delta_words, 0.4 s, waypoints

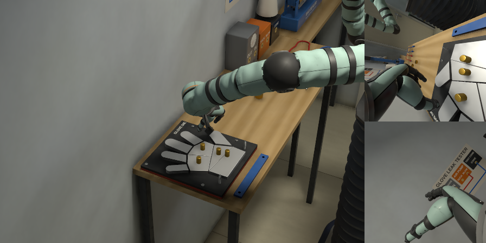R 293 614 1604, -90 -17 -41, -42 5 91, 81, tips 13 -10 103, 18 89 104, 3 89 105. L 58 1010 1319, -26 92 30, -76 -1 -65, 32, tips 12 -8 105, 13 -70 105, 5 -37 62. Base. Camera 1096, -1 60 80, 100 2 0

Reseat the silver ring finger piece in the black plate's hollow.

R left 1 L left 84 down 11 near 23 tipaway 2 ccw 24t500499500i500500500m500500499
